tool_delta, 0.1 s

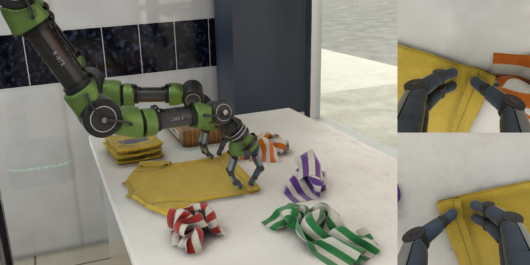R 108 612 1406, 1 100 1, -99 1 -13, 20, tips 0 -18 145, 12 18 147, -12 18 147. L 23 612 1676, 1 100 0, 89 0 46, 19, tips 0 19 145, 12 -18 147, -12 -18 147. Base. Camera 644, -2 30 95, 100 5 0

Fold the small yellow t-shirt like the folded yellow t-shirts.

R501501503499500500501t500499500i500500500m500501500 L500500502501500500501t500500500i500500500m500500500
